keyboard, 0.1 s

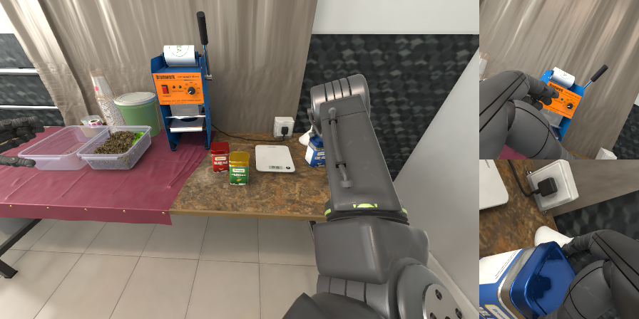R 355 388 709, 41 90 14, -16 -8 98, 75, tips 13 -4 104, 21 84 105, 5 84 106, -8 36 47, -18 35 43. L -376 163 292, 86 16 49, 40 39 -83, 81, tips 13 10 103, 18 -89 104, 3 -89 105, -11 -90 102, -24 -88 86. Camera 513, 0 57 82, 100 0 0

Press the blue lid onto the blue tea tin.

R> f2 k2 j1 x15 thumb -1 -3 1 index 0 2 0 middle 1 2 0
